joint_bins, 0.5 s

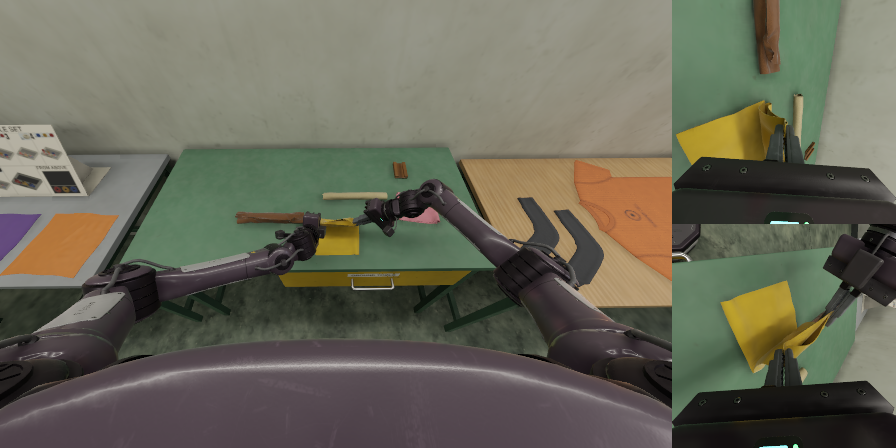R joints 43 28 -52 58 -57 6 108, 580 -77 979, 16 71 -68, 15 67 73, 2. L joints 40 33 -86 89 16 -46 -22, 583 65 980, 80 -13 -59, 58 -10 81, 3. Torso joints 944. Base. Head 0 56. Camera 128 0 1642, 55 0 -83, 0 -100 0

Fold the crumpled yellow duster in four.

162 103 119 65 119 150 111 0 137 118 132 106 132 143 125 3 128 128 128 128 128 128
